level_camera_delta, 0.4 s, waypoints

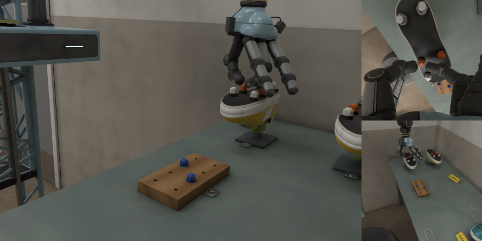R 161 126 730, 1 100 0, 43 -1 -90, 15, tips 0 -21 158, 30 124 157, 0 18 160, -30 122 159. Camera 1083, 2 30 96, 100 -6 0

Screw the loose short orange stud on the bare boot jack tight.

R500505500500408501501i500500500m500500500r500502498
